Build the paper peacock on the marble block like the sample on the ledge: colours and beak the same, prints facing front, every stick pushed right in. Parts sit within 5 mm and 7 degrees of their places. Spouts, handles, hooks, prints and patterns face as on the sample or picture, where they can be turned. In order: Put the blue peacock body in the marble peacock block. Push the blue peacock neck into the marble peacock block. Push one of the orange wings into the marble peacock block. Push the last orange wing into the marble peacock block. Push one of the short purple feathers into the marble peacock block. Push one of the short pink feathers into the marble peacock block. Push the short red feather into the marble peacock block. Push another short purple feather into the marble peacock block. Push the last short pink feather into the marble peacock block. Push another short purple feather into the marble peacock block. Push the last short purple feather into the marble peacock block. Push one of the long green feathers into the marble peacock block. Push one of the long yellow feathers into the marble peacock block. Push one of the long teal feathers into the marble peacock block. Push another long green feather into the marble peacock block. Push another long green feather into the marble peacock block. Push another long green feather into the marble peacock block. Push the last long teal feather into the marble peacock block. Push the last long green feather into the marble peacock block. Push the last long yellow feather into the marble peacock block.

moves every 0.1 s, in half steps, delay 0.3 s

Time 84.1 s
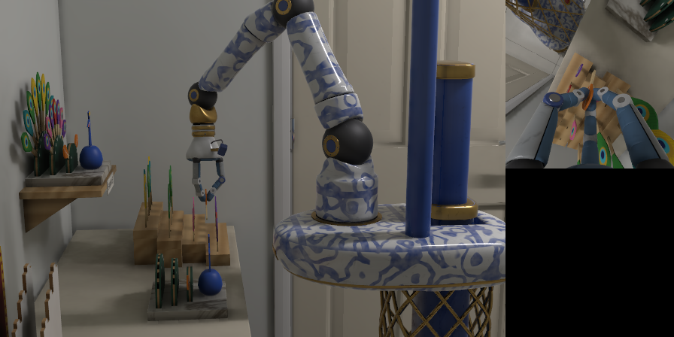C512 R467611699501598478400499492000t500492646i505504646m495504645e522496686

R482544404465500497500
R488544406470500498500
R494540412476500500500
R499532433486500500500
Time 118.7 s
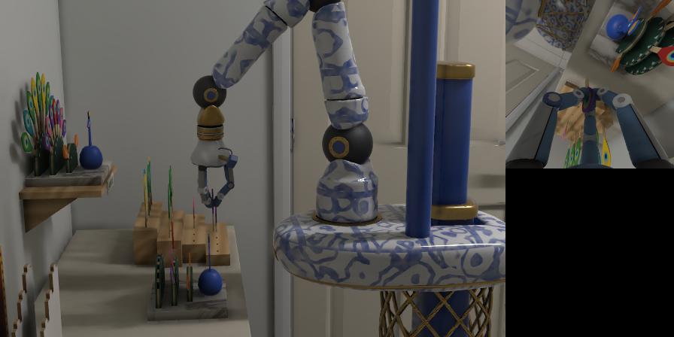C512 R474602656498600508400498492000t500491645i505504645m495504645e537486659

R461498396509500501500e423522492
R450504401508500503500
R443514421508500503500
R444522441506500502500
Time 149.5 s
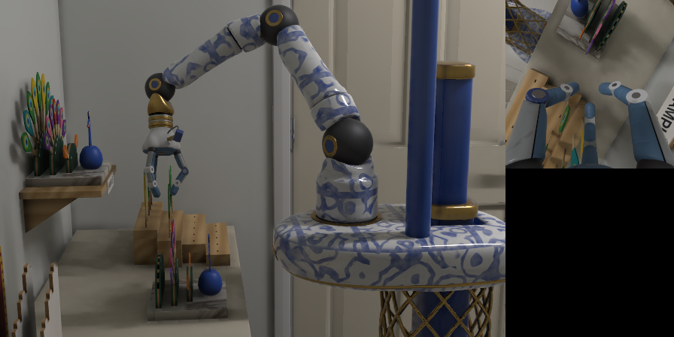C512 R443599682502594465400499492035t500474646i521513647m479513647e515505697

R503496524503500500500
hold
R500500500
hold
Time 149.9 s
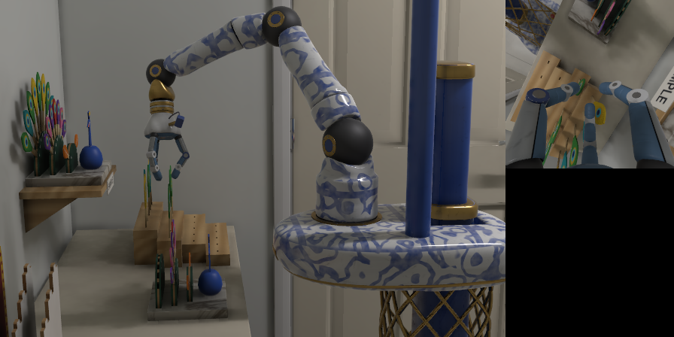C512 R443594695502595468400499491035t500474646i522513647m478513647e517506700

R500502500t500502501i498499500m503498500
R503514500t500504501i496497500m505497500
R503530502t500504500
R503542502t500506500i496497500m505497500
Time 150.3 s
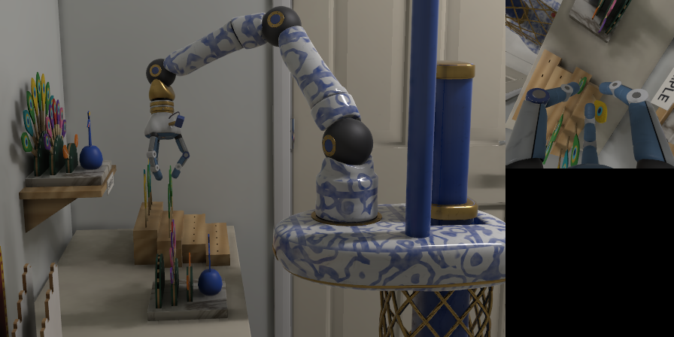C512 R443594696502595469400500492035t500474646i522513647m478513647e517506700

R504546501t500506500i495498500m505497500
R503548500t500505500i495498500m505497500
R502546501t500506500i495498500m505497500
R502536501t500506500i495497500m505497500
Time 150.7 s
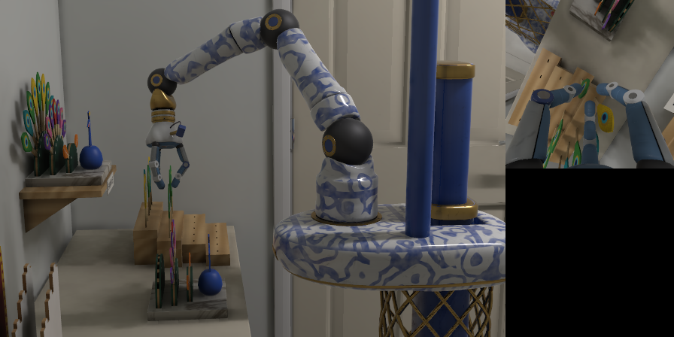C512 R444601696502595469400500492024t500479647i518510647m483510647e516508701

R503526500t500505500i496497500m505497500
Rt500506500i495497500m505497500
R502502501t500506500i495497500m505497500
R502500501t500501500i495497500m505496500
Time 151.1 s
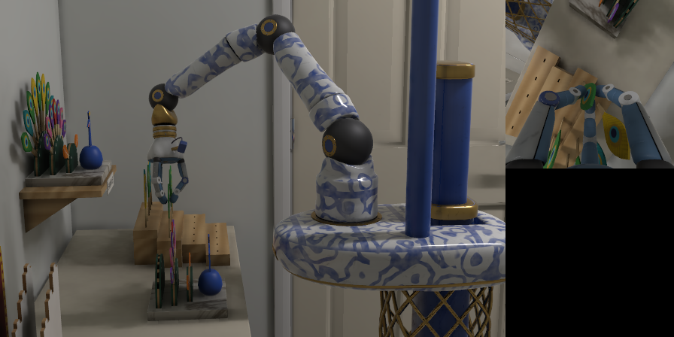C512 R444610696503595469400500491011t500487647i512507647m489507647e513511704

Ri495496499m501499499
Rt500509495i491494494m509493493
R500498500t500523487i477486482m524486481
R500482500t500533476i467480466m535479465
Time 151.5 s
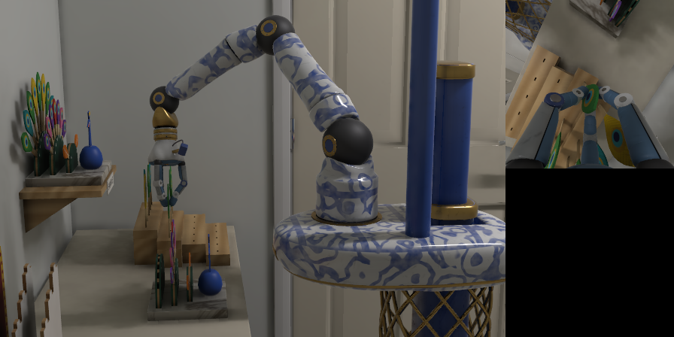C512 R445611696502595469400500492004t500489648i508505648m493505648e513511704

R500468500t500534474i465479461m537478460
R501466496t500533475
R500470490503500500500t500532476
R497470466512500501500i466478463
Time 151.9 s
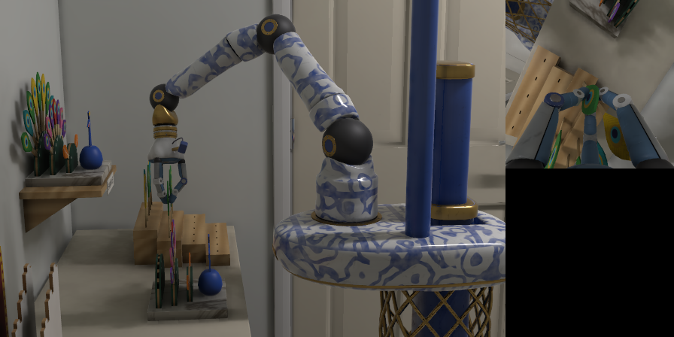C512 R445608696502595469400500492000t500492646i505504646m495504646e514511703

R497470439519500501500
R499468416528500502500
R500468400533500502500
R503472392535500503500e506462411
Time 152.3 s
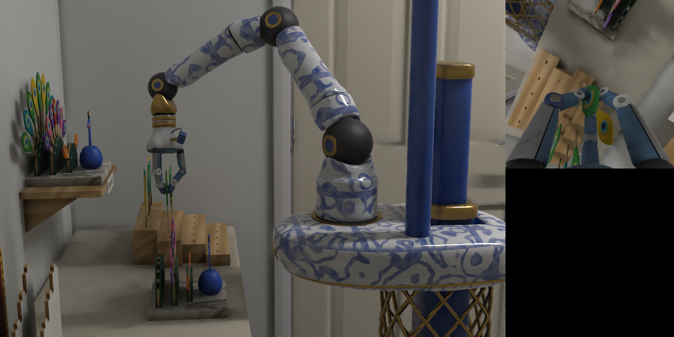C512 R444602691502597475400500492000t500492646i505504645m495504646e515506699

R506478391537500504500e505472417
R509482391535500503500e497482422
R508488388535500503500e487492429
R510494389535500503500
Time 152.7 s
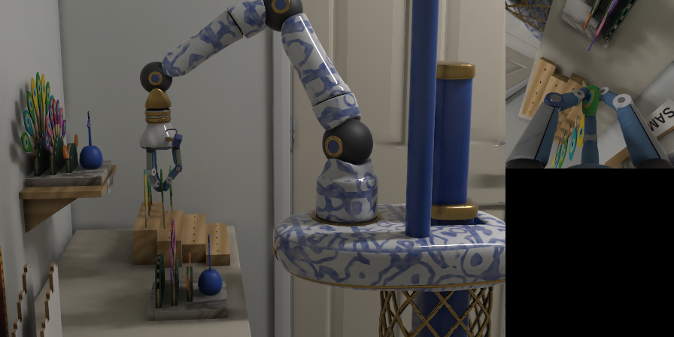C512 R444596670500600499400500492000t500492646i505504645m495504646e516496680

R513498389532500503500
R513504389532500503500
R513512389532500503500
R513518389529498504500
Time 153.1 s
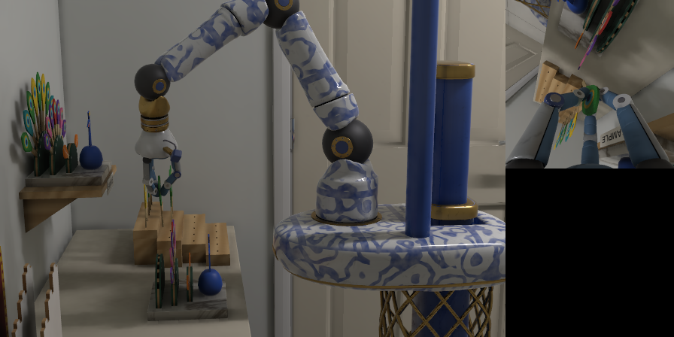C512 R446594646498597525400500491000t500492646i505504645m495504646e513494664

R513522392527498504500
R512528393527500504500e446562410
R511534395525500503500e451574404
R510542397523500502500e464582399
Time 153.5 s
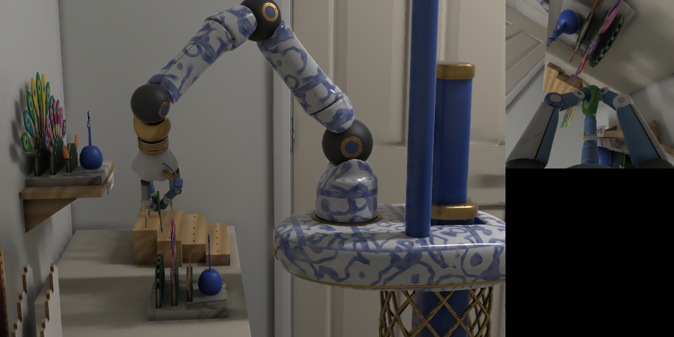C512 R449596623496588546400500491000t500492646i505504645m495504646e503501648

R510546399520500502500e475588397
R507554404518498503500e485594401
R504560412515498503500e493600407
R501562430510500503500
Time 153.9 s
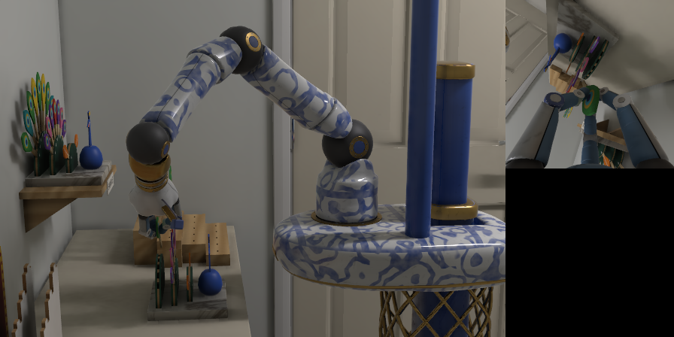C512 R451604600495578562400500491000t500492646i505504645m495504646e493516627

R498556452506500502500
R495540479
R494522501
R497508508
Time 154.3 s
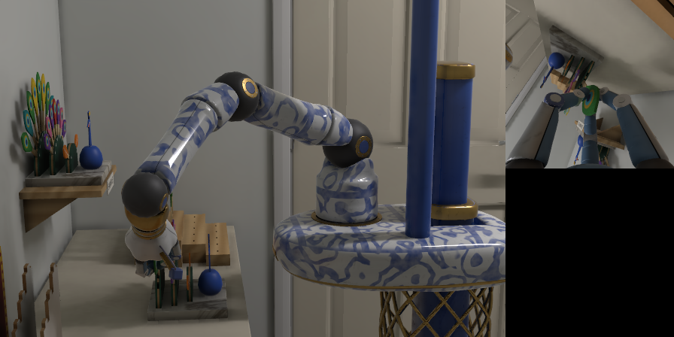C512 R452616583494571570400500492000t500492646i505504645m495504646e491538607

hold
hold
R497504508501500498500
R496510517504500498500
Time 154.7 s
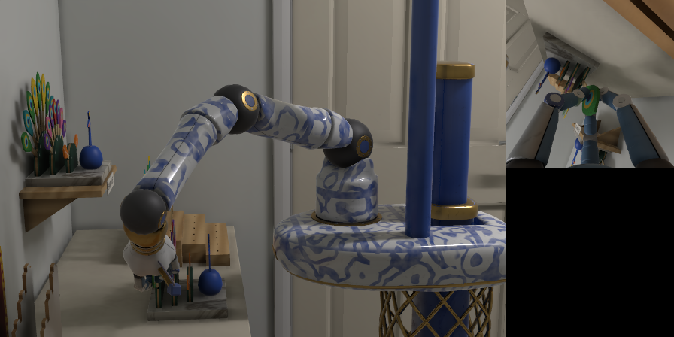C512 R451621582494571570400499491000t500492646i505504645m495504646e491543604

R496510519
R497510518501500498500
R497508518
R498508516
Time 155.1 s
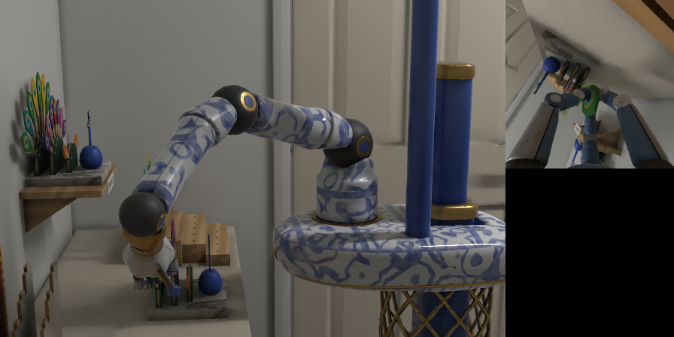C512 R451622585494570571400501491000t500492646i505504645m495504646e490544604

R497508518m536478461
R497510522
R497510522
R498510520
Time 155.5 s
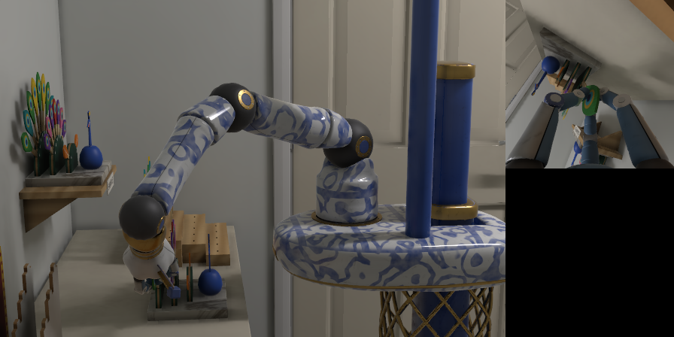C512 R451624587494570571400501491000t500492646i505504645m495504646e489543606

R498510520
R497508518
R498504513
hold
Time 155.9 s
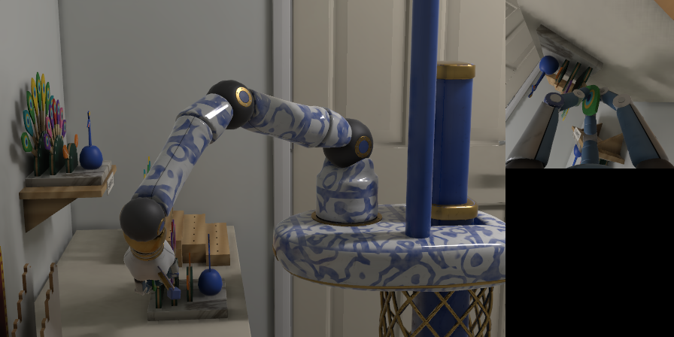C512 R450626591495570571400501491000t500492646i505504645m495504646e488542608

hold
R498502506t500517490i480487484m521487484
R496500502t500500501i499500500m501500500
R496500499t500499500i501500500m499500500
R495498497t500499500i501501500m499501500
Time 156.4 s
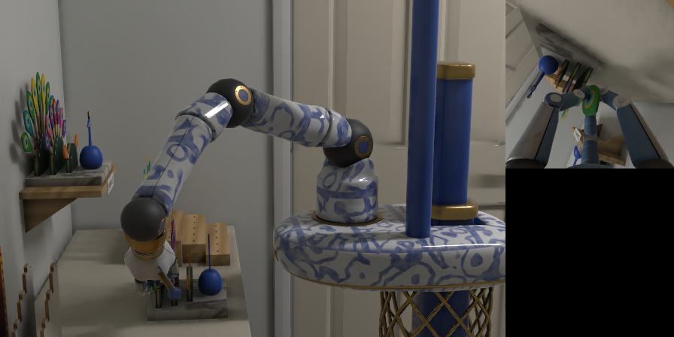C512 R450626592495570571400501491000t500492646i505504645m495504646e488541609

R500490483t500499499i501500499m499500499
R502482467t500499499i501501499m499501499
R504478456t500492499i507503500m492504500
R505478459t500484499i513506500m487506500
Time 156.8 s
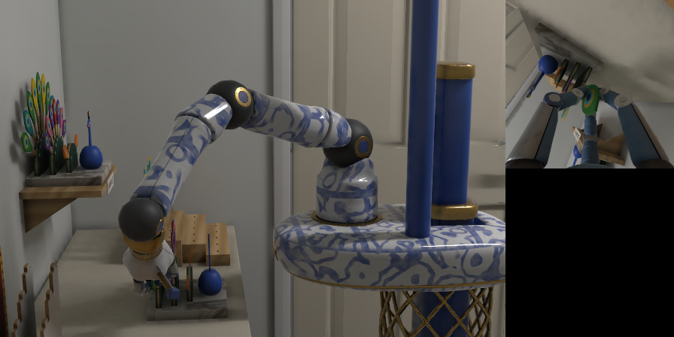C512 R450626592495570571400501492004t500489647i507506647m493506647e488542608

R502474484497500500500t500486500i513506501m487506501
R498472516494500501500t500493500
R491460550488500499500m495502500e486430561
R487446574485500497500i502501500e486410586
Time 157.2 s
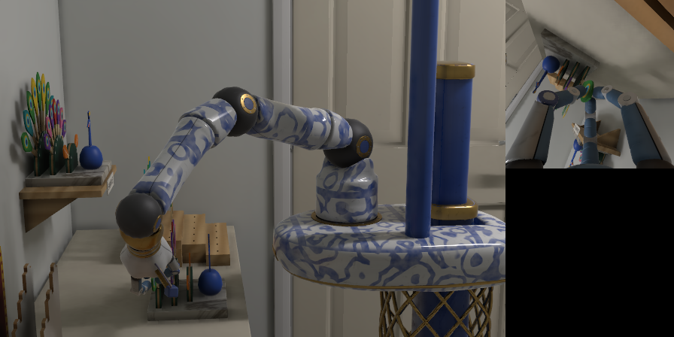C512 R450621583495570571400501492016t500482646i512508646m488508646e491545603

R484442592482500497500e497402598
R482444598482500497500i501500500e507408601
R480448601482502497500e515420599
R480454601482502497500e523430595
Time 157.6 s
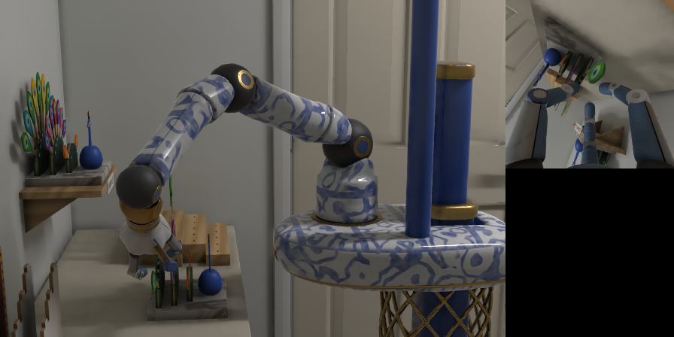C512 R448613592495575566400501491034t500474646i521513647m479512647e489531615

R480458604482502497500e530438592
R479460605481502499500
R478464607480500498500
R478468607480500498500
